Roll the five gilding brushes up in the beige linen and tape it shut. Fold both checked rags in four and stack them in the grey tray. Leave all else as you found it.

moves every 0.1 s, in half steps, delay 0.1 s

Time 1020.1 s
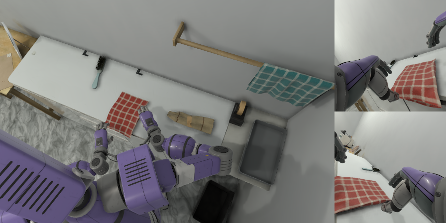C568 R444767345470582548475444579057t515511624i521583626m504583626r487584622e533718279 L399770330503583555520554418059t515490625i521417626m504417625r487416621e333738253

R477510449509520505500e467560451 L468518505513524502500
R475510450511522502500e461560448 L472522505514524502500
R472512454511520502500e452562445 L477522506514522500500
R468516457510520500500e444562445 L479524508514520500500
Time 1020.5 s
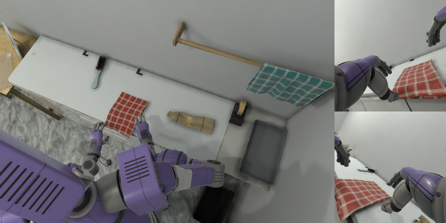C568 R439769335477577559490438578057t515511624i521583626m504583626r487584622e525732267 L393774332512577563506562422059t515490625i521417626m504417625r487416621e324732248

R461518464510518500500 L483528507512516500500
R456518471510516500500 L485526509510514498500
R453522476508516501500 L487528508510514498500
R454522480508516501500 L488526510510514498500
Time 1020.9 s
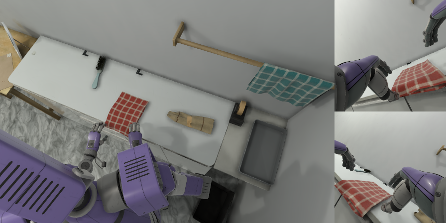C568 R430773328485573567500432573057t515511624i521583626m504583626r487584622e510744257 L390780334520571567497569428059t515490625i521417626m504417625r487416621e322731247

R452524482508516499500 L490528510510514500500
R455528486510516498500 L492528510512516500500
R462534490512518500500 L494528511514516498500
R471540497512518500500 L496528513514516498500
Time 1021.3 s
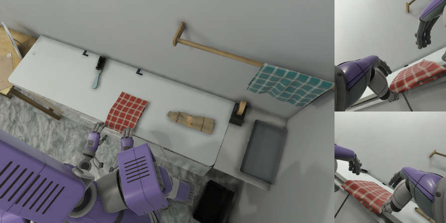C568 R421779325495567574509426567057t515511624i521583626m504583626r487584622e493751252 L388786336528565571489575435059t515490625i521417626m504417625r487416621e323731248

R480548499512516498500 L500530514512512498500
R488550502514512498500e452512514 L503526518510506498500
R494542501512508498500e467508522 L505518515508504499500
R498528502506504499500e481506518 L504508510
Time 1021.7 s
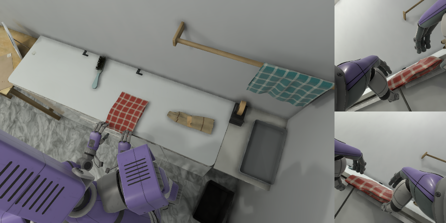C568 R419789326503559581514420558057t515511624i521583626m504583626r487584622e482754254 L388791340534559574486581442059t515490625i521417626m504417625r487416621e328734253

R500516502502502500500 L503502504502502500500
hold
L500500500
hold
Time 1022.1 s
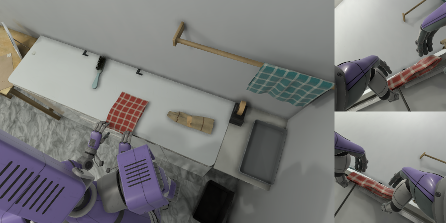C568 R418791326504558581515419557057t515511624i521583626m504583626r487584622e481754255 L389791340535558574486581443059t515490625i521417626m504417625r487416621e328734254

hold
R501500504 L499502506
R502500510 L500504512
R503502518500500498500 L501504518
R506502521 L504502522
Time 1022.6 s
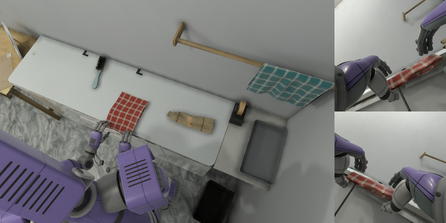C568 R419791327504558581514419557057t515511624i521583626m504583626r487584622e481754257 L389792342535558574486581443059t515490625i521417626m504417625r487416621e330735255

R506502523 L504502524498498500500
R506500523 L504502524
R506498523 L506500523
R505498519 L506498521
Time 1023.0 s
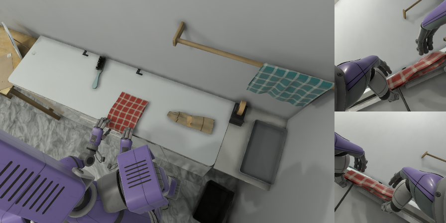C568 R420791332504558581514419557057t515511624i521583626m504583626r487584622e481754259 L390792346534558574486581442059t515490625i521417626m504417625r487416621e332735258

R507498515 L507498515
R506498511 L504500511
L501500506
hold
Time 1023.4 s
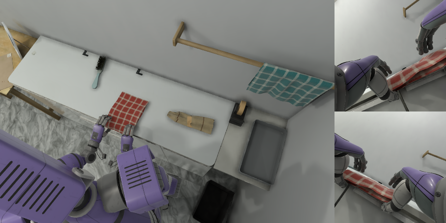C568 R421791336504558581514419557058t515510624i521583626m504583626r487584622e482754260 L391792350534559574486581442059t515490625i521417626m504417625r487416621e334735260

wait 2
R500500500t500502500m500499500r500499500 Lm500501500r500501500
R498498498i500494500m500493500r500494500 L500496498502502500500t500495500i500506500m500506500r500506500
R497496496i500489500m500488500r500488500 L499494494t500489500i500511500m500512500r500512500
R497496494t500501500i500488500m500487500r500488500 L499494492t500489500i500512500m500512500r500512500
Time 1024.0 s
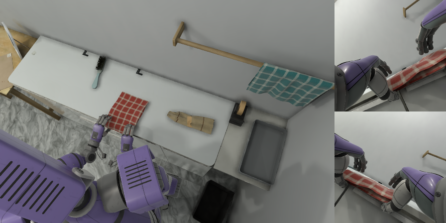C568 R421790335504558581514419557056t515511624i521582626m504581626r487582622e482754260 L391792350534558574486581443056t515489625i521418626m504418625r487417621e333735260

R497496492i500494500m500494500r500495500 L498494490t500489500i500506500m500505500r500506500
R497496492t500501500r500494500 L496494490t500496500i500505500m500505500r500505500
R497496492t500507500i500497499m500499499r500494500 L496494490t500496500m500503500
R497496492t500503500i500497500r500498500 L496494490t500497499i500504500r500507500
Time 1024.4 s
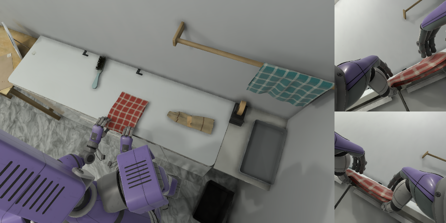C568 R420789334504558581514419557044t515512624i521571626m504570626r487571622e482754259 L390790348535558574486581443033t515477625i521429626m504429625r487429621e332735259

R499496492t500507500m500498500 L496494490t500498500i500501500r500501500
R499496492t500506500m500499500 L496494490t500499500
R497496494 L497494492
R497496496t500506500 L499494494
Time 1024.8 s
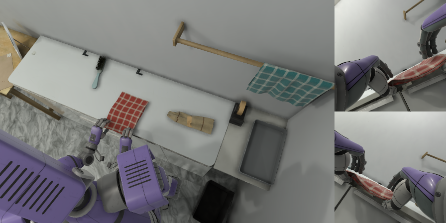C568 R420789332504558581514419557034t515519624i521569626m504568625r487569622e482754258 L390789346535558574486581443028t515475625i521432626m504432625r487432621e330734257

R500496498t500504499i500496499m500498500r500495500 L500494498
Rt500509498i500493498m500496499r500492500
Rt499501500i500501500m500501500r500501500
Rr500504500
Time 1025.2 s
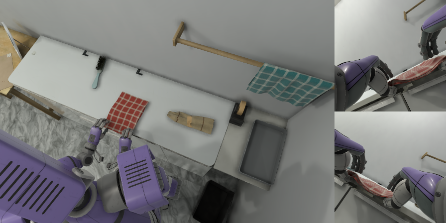C568 R420788332504558581514419557022t516528623i521564624m504566625r487564622e482754258 L389788345535558574486581443028t515475625i521432626m504432625r487431621e329733256

Ri500504501
hold
Rt500503500i500497500m500498500r500496500 Lt500496500i500504500m500503500r500503500
R500498500502502502500t500505500i500495500m500495500r500494500 L500498500t500494500i500506500m500505500r500505500
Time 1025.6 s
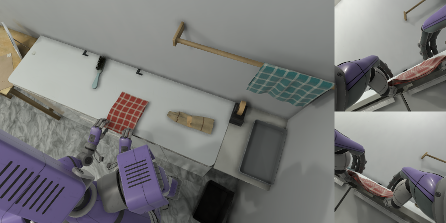C568 R420788332504558581514419557028t515525624i521568625m504569625r487569622e482754258 L389788345535558574486581443028t515475625i521432626m504432625r487431621e329733256

R500496500t500505500i500495500 L500496500t500494500i500506500m500505500
R500496502t500504500i500495500m500495500r500494500 L500496500t500495500i500506500m500505500r500505500
R502496502t500504500i500495500m500495500r500494500 L502496502t500495500i500506500m500505500r500505500
R502498502t500504500i500495500m500495500r500494500 Lt500495500i500506500m500505500r500505500
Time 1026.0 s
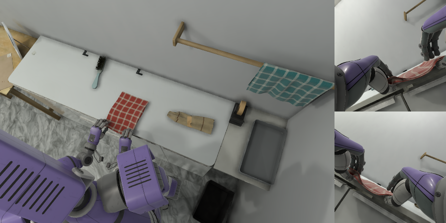C568 R420787332505558582515419556015t515532624i521561626m504562625r487560622e482754258 L390787345535558574486581443012t515467625i521440626m504439625r487439622e328733256

R502498502t500504500i500495500m500495500r500494500 L503498504t500494500i500507500m500505500r500505500
R502500502t500504500i500494500m500495500r500494500 Lt500494500i500507500m500505500r500505500
Rt500504500i500494500m500495500r500494500 Lt500494500i500507499m500505500r500505500
R500500502t500504500i500494500m500495500r500494500 Lt500493500i500508498m500506500r500505500
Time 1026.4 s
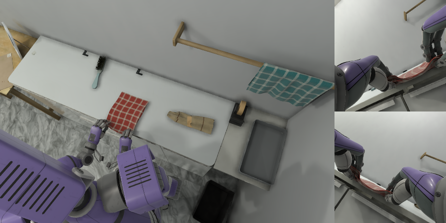C568 R420787332505558582515419556003t515536624i521554626m504556625r487553622e483754258 L390787346535558574486581443002t515463626i521447626m504444626r487445622e329733256

Rt500505500i500494499m500495500r500494500 Lt500491499m500506499r500505500
R500498500t500505500i500494498m500495500 Lt500496498m500508499r500505500
Rt500506500m500495500 L500498500t500491497i499505498m500504498r500505500
Rt500505498i499496499m500499499 Lt500483495i499510496m501507497
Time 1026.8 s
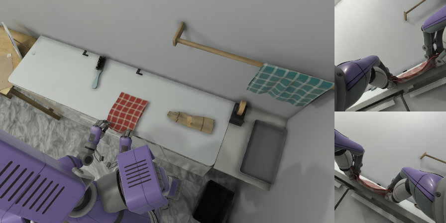C568 R420787332505558582515419556000t515537626i522551626m504551626r487547622e483754258 L390787346535558574486581443001t515465626i521449626m503448627r487451622e328733256

Rt501512496i499493498m500497498 Lt501476494i499511496m501506497
Rt501517494i499489496m501495497 Lt502474492i499512495m501508496
Rt502519493i499488495
Lt501475492i497513495m501510496
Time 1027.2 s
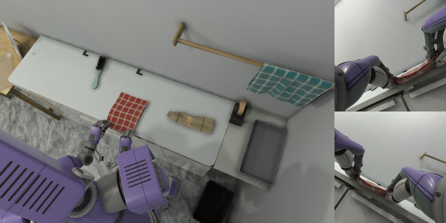C568 R420787332505558582515419556000t515538625i522551626m504551626r487547622e483754258 L390787346535558574486581443000t516462627i524448626m504447627r487453622e328733256

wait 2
Rt502518494
R500492502498500500500 L500494502498500500500
R503482504494500501500 L501482504496500501500e489486504
R505470507492500501500 L501468506494502503500
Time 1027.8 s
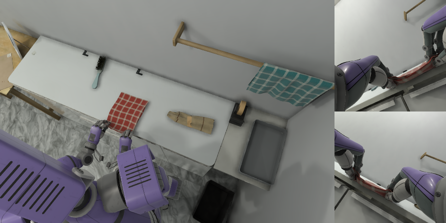C568 R420786333504558581515419557000t515539625i522551626m504551626r487547622e483754258 L390786346535558573486581443000t516463627i523449626m504447628r487453622e328733256

R506456511492500501500 L502458510492502503500
R507448515492500501500 L505450515492502501500
R507446519492502503500 L505446517492502501500
R508448523492502503500 L507448519490502502500
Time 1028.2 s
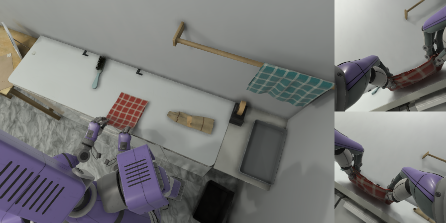C568 R422776335504564577516424562000t515539625i522551626m504551626r487547622e487753257 L391776349535563569484577438000t516463627i523449626m504447628r487453622e323727256

R508452525492502501500e507500515 L506450523490502504500
R509452527492502501500 L506452525492502503500
R507450529492500503500 L507450527492500501500
R505452528494500503500 L504450526492500501500e489462532
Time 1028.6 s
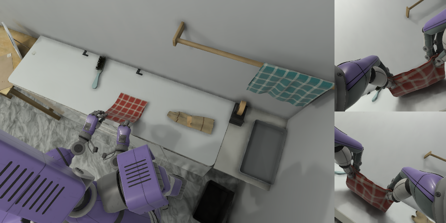C568 R423766340504568573518428566000t515539625i522551626m504551626r487547622e488753260 L392767353534568565481573434000t516463627i523449626m504447628r487453622e320723259

R507452527494502501500 L504450526492502501500e488456537
R504450526492502501500 L504452524492502501500e488454535
R502450524492500501500 L501450520492500503500e489452532
R500448522494500503500 L499448516494500503500e489446528
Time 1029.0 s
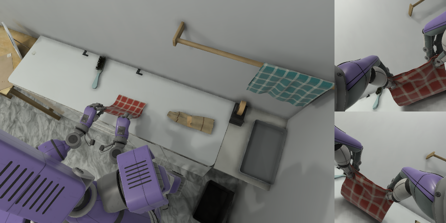C568 R424754347503573569520432571000t515539625i522551626m504551626r487547622e485754265 L393755359534572560480568429000t516463627i523449626m504447628r487453622e317712268

R499448520494500503500 L497448517494500503500e488444526
R498448521494500501500 L495450515492500501500
R498448521494500501500 L495448515492500501500
R495446519494500501500e469498542 L493446516494500503500
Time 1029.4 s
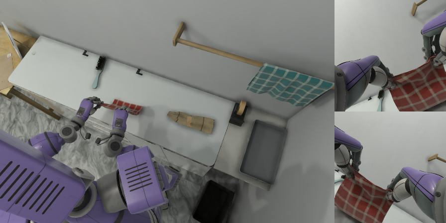C568 R424743351502576565521436574000t515539625i522551626m504551626r487547622e479754271 L392743362533576556479564426000t516463627i523449626m504447628r487453622e315700273

R493448517492500501500e474492559 L493448516494500501500
R489450516492500503500e470490560 L488450514492500501500
R486450513494500503500e460492550 L486448511492500503500
R481448509496500501500e448492541 L479448506
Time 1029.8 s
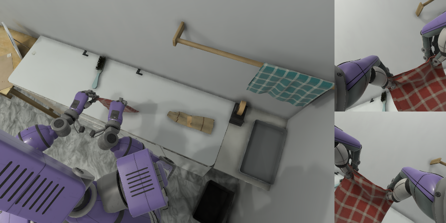C568 R423733354501579561522440577000t515539625i522551626m504551626r487547622e474753280 L391734365532579553478560423000t516463627i523449626m504447628r487453622e314690275

R474450504e445490534 L474452502498500500500
R469456499498502500500e446486528 L469456497498500500500
R467460496e443486524 L464458490
R468468491498500500500e450488517 L467468487498500500500
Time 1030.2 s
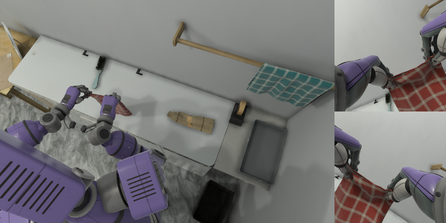C568 R416722355500580559522442578000t515539625i522551626m504551626r487547622e460750289 L384722365531580551478558422000t516463627i523449626m504447628r487453622e310677271

R472478491e463492510 L474480488
R483488493 L483486493
R493496497
hold
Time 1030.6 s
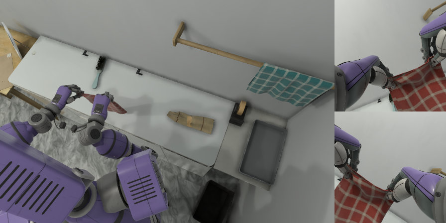C568 R411718353500581559522443579000t515539625i522551626m504551626r487547622e454749290 L379718363531581551478558421000t516463627i523449626m504447628r487453622e308674267

hold
L500500500
hold
hold
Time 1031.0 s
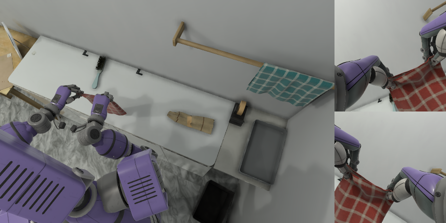C568 R411717354500581559522443579000t515539625i522551626m504551626r487547622e454749290 L379718363531581551478558421000t516463627i523449626m504447628r487453622e308674268

hold
hold
hold
hold
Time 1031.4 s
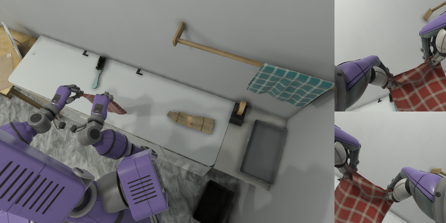C568 R411717354500581559522443579000t515539625i522551626m504551626r487547622e454749290 L379718363531581551478558421000t516463627i523449626m504447628r487453622e308674267

hold
hold
hold
hold
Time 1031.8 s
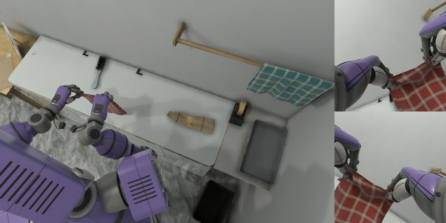C568 R411717354500581559522443579000t515539625i522551626m504551626r487547622e454749290 L379718363531581551478558421000t516463627i523449626m504447628r487453622e308674267

hold
hold
hold
hold
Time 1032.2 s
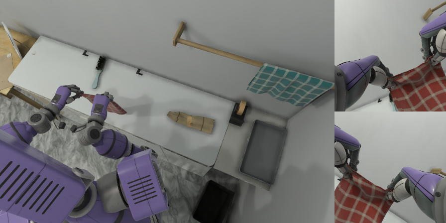C568 R411717354500581559522443579000t515539625i522551626m504551626r487547622e454749290 L379718363531581551478558421000t516463627i523449626m504447628r487453622e308674267

hold
hold
hold
hold
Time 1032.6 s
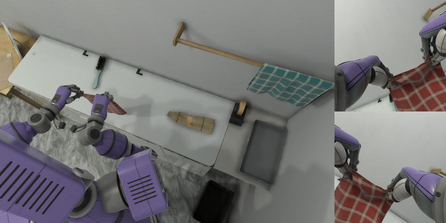C568 R411717354500581559522443579000t515539625i522551626m504551626r487547622e454749290 L379718363531581551478558421000t516463627i523449626m504447628r487453622e308674267

hold
hold
hold
B500500496
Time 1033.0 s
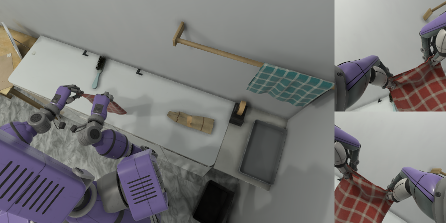C568 R411717354500581559522443579000t515539625i522551626m504551626r487547622e454749290 L379718363531581551478558421000t516463627i523449626m504447628r487453622e308674267

B501499490
B502498483
B502498476
B503498470
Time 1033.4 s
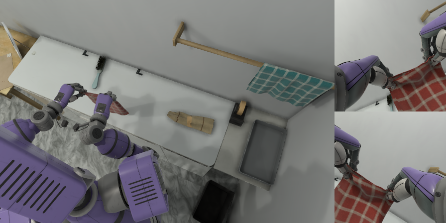C568 R416717355503581559525443578000t515539625i522551626m504551626r487547622e456749290 L384718365532581549475558422000t516463627i523449626m504447628r487453622e309674271

B503497465
B504496459
B504496454
B505495448
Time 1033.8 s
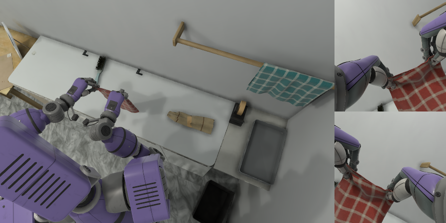C568 R434717357510581558536443574000t515539625i522551626m504551626r487547622e465749288 L403718372539581545465558426000t516463627i523449626m504447628r487453622e317674290

B505495443
B505495439
B506494435
B506494429
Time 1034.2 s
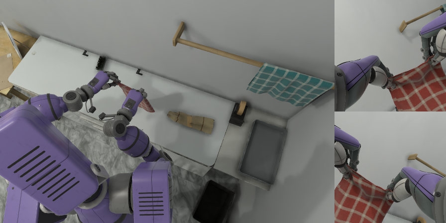C568 R457717357521581555549443566000t515539625i522551626m504551626r487547622e475749283 L430718377546581537451558434000t516463627i523449626m504447628r487453622e331674313

B506494427
B507493423
B507493422
B507493420
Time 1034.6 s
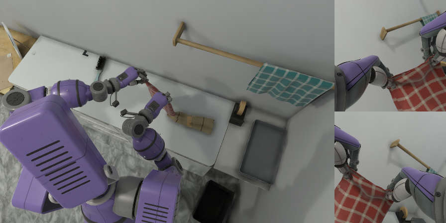C568 R487717350533581549563443553000t515539625i522551626m504551626r487547622e487749274 L465718376554581525438558447000t516463627i523449626m504447628r487453622e353674336

B507492418
R500500500 B507492419
B508492415
B507493416
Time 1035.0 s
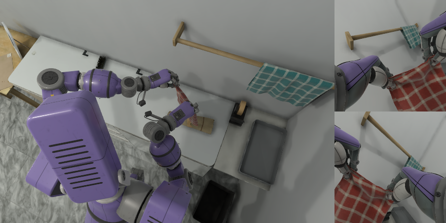C568 R513717337543581540573443538000t515539625i522551626m504551626r487547622e495749264 L497718367558581512427558463000t516463627i523449626m504447628r487453622e375674352

B507493418
B507493418
B507492418
B507492420
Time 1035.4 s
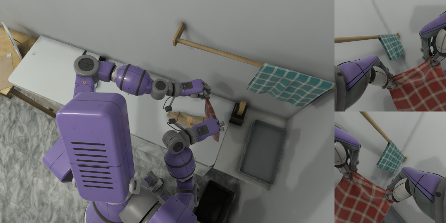C568 R540717313553581526581443515000t514539625i522551626m504551626r487547622e503749246 L534718346559581495420558485000t516463627i523449626m504448628r487453622e417674367

B507493425
B507494426
B506494430
B506494434
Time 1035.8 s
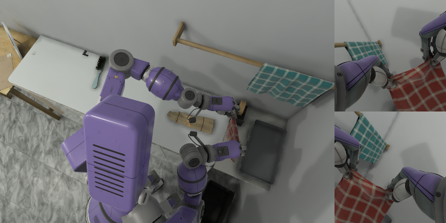C568 R555717292557581515582443499000t514539625i522551626m504551626r487547622e505749236 L556718326557581484418558501000t516463627i523449626m504448628r487453622e442674369

B505495438
B505495443
B505495447
B504496453
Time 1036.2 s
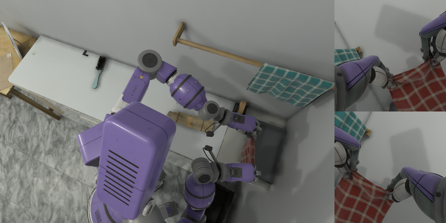C568 R566717268559581503580443482000t514539625i522551626m504551626r487547622e505749221 L573718300552581472420558518000t516463627i523449626m504448628r487453622e474674366

B504497459
B503497464
B503497470
B502498477
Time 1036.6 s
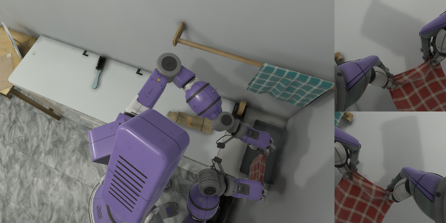C568 R569717255559581497578443474000t514539625i522551626m504551626r487547622e504749216 L580718287549581467422558526000t516463627i523449626m504448628r487453622e487674362

B502498483
B501499489
hold
hold
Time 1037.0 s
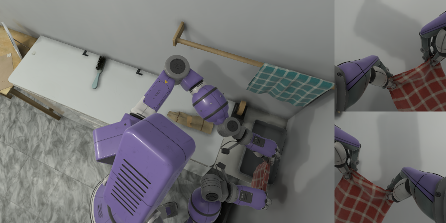C568 R570718249558581494577443470000t514539625i522551626m504551626r487547622e504749212 L583718280548581465424558529000t516463627i523449626m504448628r487453622e494674360

hold
hold
hold
hold
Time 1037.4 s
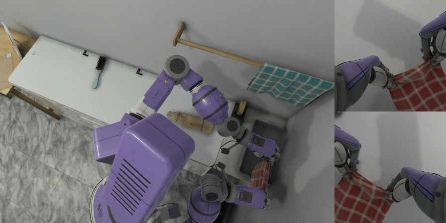C568 R570717249558581494577443471000t514539625i522551626m504551626r487547622e504749212 L582718280548581465424558529000t516463627i523449626m504448628r487453622e494674360

hold
hold
hold
hold
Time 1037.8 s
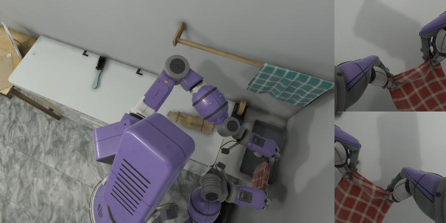C568 R570717249558581494576443471000t514539625i522551626m504551626r487547622e504749212 L582718280548581465424558529000t516463627i523449626m504448628r487453622e494674360

hold
hold
hold
hold
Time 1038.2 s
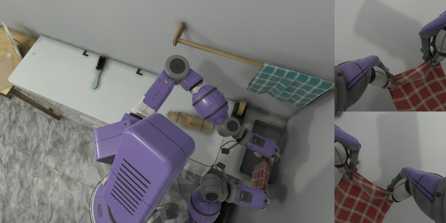C568 R570717249558581494576443471000t514539625i522551626m504551626r487547622e504749212 L582718280548581465424558529000t516463627i523449626m504448628r487453622e494674360

hold
hold
hold
hold
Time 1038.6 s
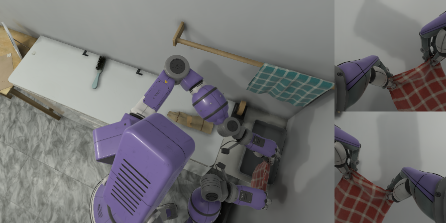C568 R570717249558581494576443471000t514539625i522551626m504551626r487547622e504749212 L582718280548581465424558529000t516463627i523449626m504448628r487453622e494674360

hold
R506500509 L508500509
R514500520500498500500 L516500520500498500500
R522500531500496498500 L526500530
R529500540500496498500e528484509 L533500537500496498500
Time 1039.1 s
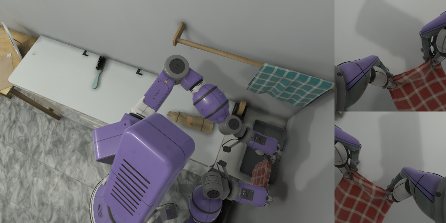C568 R572717252559581495577443471000t514539625i522551626m504551626r487547622e504748214 L585718283548581465424558529000t516463627i523449626m504448628r487453622e494674360

R530500542500496500500e541478505 L535500541500496498500
R530502542500496500500e534480510 L535500541500496500500
R532502543500496498500e534480510 L534500543500496500500
R530500544500494498500e536478506 L532500543500494498500
